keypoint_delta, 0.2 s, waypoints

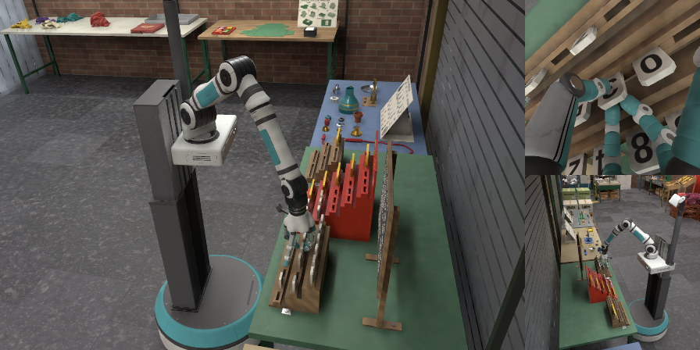R 94 1025 1144, 10 99 -2, 97 -10 -23, 18, tips 0 -18 147, 112 -36 129, 10 14 147, -10 13 146, -113 -37 129. Base. Camera 1144, -2 54 84, 100 5 0

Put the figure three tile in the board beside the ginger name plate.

R500503500496501501505500499i500500500m501500499r500500499l500500500 B500500500
